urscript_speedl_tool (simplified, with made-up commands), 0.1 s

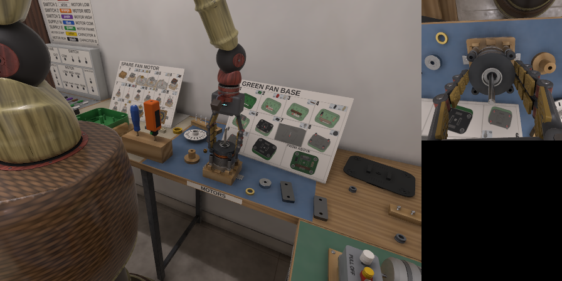R 57 370 642, -1 100 0, -90 -1 43, 78. Base. Camera 484, 1 48 88, 100 -3 0

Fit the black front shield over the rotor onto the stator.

speedl(in_tool([0.000, 0.000, 0.010, 0.00, 0.00, 0.00]), a=5)
rq_move(122)
set_base([0.000, 0.000, 0.00])
